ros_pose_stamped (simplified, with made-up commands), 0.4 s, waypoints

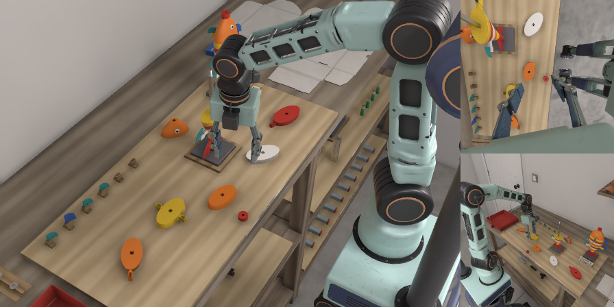R 402 12 205, 3 -10 -99, -95 -30 0, 71. Base. Camera -76 821 1121, 37 -61 -70, -85 -52 0
pose: {position: {x: 0.4017, y: 0.0118, z: 0.2045}, orientation: {x: 0.806, y: -0.590, z: 0.041, w: 0.029}}
gripper: {position: 0.0713}
base: {forward: 0.0000, left: 0.0000, turn_left: 0.000}

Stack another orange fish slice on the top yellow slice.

pose: {position: {x: 0.4588, y: 0.1352, z: 0.1426}, orientation: {x: 0.839, y: -0.527, z: 0.116, w: 0.071}}
base: {forward: -0.0002, left: 0.0001, turn_left: 0.000}
